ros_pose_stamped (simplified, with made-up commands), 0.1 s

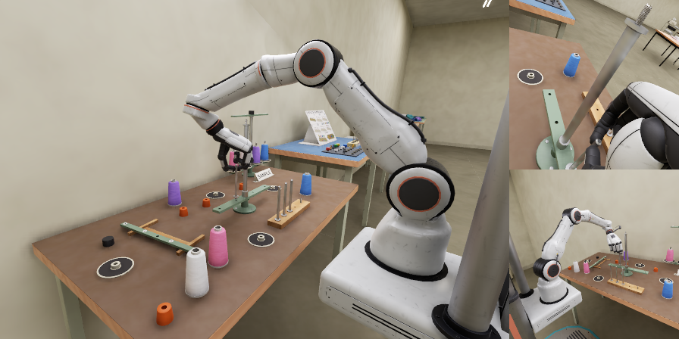R 664 -49 180, 10 -13 -99, -57 -82 4, 0, tips 25 52 154, 26 77 157, 10 64 89, -15 61 80, -31 60 72. Base. Camera -11 640 458, 62 -73 -27, -76 -65 3
pose: {position: {x: 0.6641, y: -0.0493, z: 0.1801}, orientation: {x: 0.951, y: -0.298, z: 0.067, w: 0.045}}
gripper: {position: 0.0000}
thumb: {thumb_x: 0.0252, thumb_y: 0.0518, thumb_z: 0.1539}
index: {index_x: 0.0262, index_y: 0.0771, index_z: 0.1566}
middle: {middle_x: 0.0096, middle_y: 0.0642, middle_z: 0.0890}
ring: {ring_x: -0.0147, ring_y: 0.0607, ring_z: 0.0797}
little: {little_x: -0.0314, little_y: 0.0598, little_z: 0.0724}
base: {forward: 0.0000, left: 0.0000, turn_left: 0.000}

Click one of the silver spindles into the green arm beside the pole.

pose: {position: {x: 0.6640, y: -0.0488, z: 0.1772}, orientation: {x: 0.951, y: -0.298, z: 0.067, w: 0.045}}
thumb: {thumb_x: 0.0271, thumb_y: 0.0620, thumb_z: 0.1491}
index: {index_x: 0.0283, index_y: 0.0662, index_z: 0.1507}
middle: {middle_x: 0.0095, middle_y: 0.0643, middle_z: 0.0891}
ring: {ring_x: -0.0142, ring_y: 0.0605, ring_z: 0.0791}
little: {little_x: -0.0308, little_y: 0.0598, little_z: 0.0724}
base: {forward: 0.0001, left: 0.0001, turn_left: 0.000}
